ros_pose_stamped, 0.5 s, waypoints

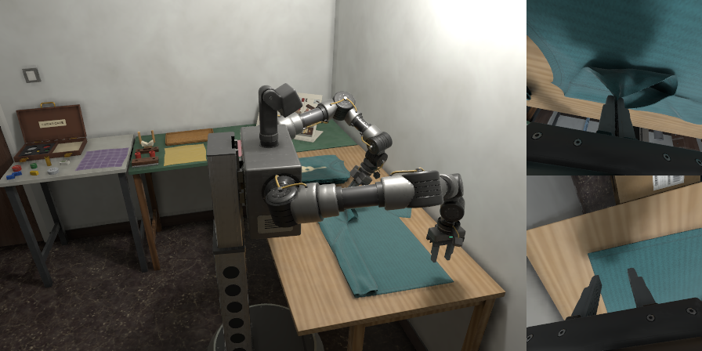R 617 -223 107, 0 0 -100, -100 -9 0, 42. L 428 266 91, -57 -6 -82, 10 -100 0, 2. Base. Camera -64 -1235 1044, 6 87 -48, 100 -9 -4
right_pose: {position: {x: 0.6171, y: -0.2231, z: 0.1066}, orientation: {x: 0.739, y: -0.673, z: -0.001, w: 0.001}}
right_gripper: {position: 0.0417}
left_pose: {position: {x: 0.4284, y: 0.2657, z: 0.0907}, orientation: {x: 0.953, y: 0.048, z: -0.299, w: 0.015}}
left_gripper: {position: 0.0019}
base: {forward: 0.0000, left: 0.0000, turn_left: 0.000}

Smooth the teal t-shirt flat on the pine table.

right_pose: {position: {x: 0.6173, y: -0.2226, z: 0.1071}, orientation: {x: 0.739, y: -0.673, z: 0.000, w: 0.001}}
left_pose: {position: {x: 0.3729, y: 0.2598, z: 0.1284}, orientation: {x: 0.962, y: 0.048, z: -0.269, w: 0.014}}
left_gripper: {position: 0.0017}
base: {forward: 0.0001, left: 0.0000, turn_left: 0.000}
